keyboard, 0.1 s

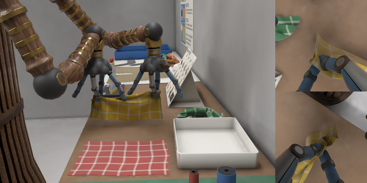R -192 383 1388, 0 100 0, 25 0 97, 0, tips 0 -13 181, 124 0 174, 0 5 181, -116 0 177. L 65 381 1382, 0 100 0, -30 0 -95, 0, tips 0 5 179, 116 0 177, -2 -12 178, -124 0 174. Base. Camera 522, -1 26 97, 100 4 0

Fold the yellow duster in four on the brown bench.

-
